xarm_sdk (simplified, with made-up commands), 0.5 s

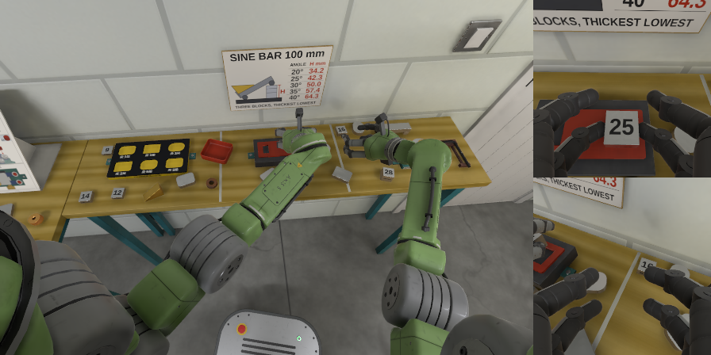R 664 -181 110, 68 46 -57, 60 -79 9, 43, tips 18 -30 147, 18 30 147, -18 30 147, -18 -30 147. L 666 4 88, 75 16 -64, 21 -98 -1, 46, tips 18 31 147, 18 -31 147, -18 -22 146, -18 22 146. Base. Camera 103 8 718, 53 8 -84, 14 -99 0
right.set_servo_cartesian([663.6, -181.0, 110.3, 171.4, -54.7, 44.3])
right.set_gripper_position(291)
right.move_thumb(18.4, -29.6, 146.6)
right.move_index(18.4, 29.6, 146.7)
right.move_middle(-18.4, 29.6, 146.7)
right.move_ring(-18.4, -29.6, 146.7)
left.set_servo_cartesian([666.0, 3.6, 88.0, -179.5, -49.9, 11.7])
left.set_gripper_position(310)
left.move_thumb(18.4, 31.2, 146.9)
left.move_index(18.4, -30.8, 146.7)
left.move_middle(-18.4, -22.3, 146.0)
left.move_ring(-18.4, 22.3, 146.0)
base.move(0.0, 0.0, 0.0)

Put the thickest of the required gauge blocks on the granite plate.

right.set_servo_cartesian([663.0, -181.0, 110.8, 171.2, -54.7, 44.4])
right.set_gripper_position(290)
right.move_thumb(18.4, -29.2, 146.9)
right.move_index(18.4, 29.9, 146.8)
right.move_middle(-18.4, 29.9, 146.8)
right.move_ring(-18.4, -29.9, 146.8)
left.set_servo_cartesian([667.1, 6.5, 78.7, -179.7, -50.6, 12.4])
left.move_thumb(18.4, 31.8, 147.0)
left.move_index(18.4, -30.6, 146.8)
left.move_middle(-18.4, -9.6, 142.0)
left.move_ring(-18.4, 9.6, 142.0)
base.move(0.1, 0.1, 0.0)
